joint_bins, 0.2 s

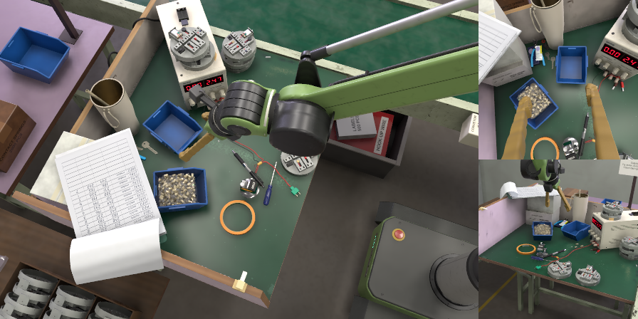R joints -7 35 131 -7 60 13, 903 85 198, 50 -4 -87, -7 -100 0, 96. Torso joints 250. Camera 635 425 1040, 17 -35 -92, -93 -37 -3

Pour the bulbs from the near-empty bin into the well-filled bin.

done
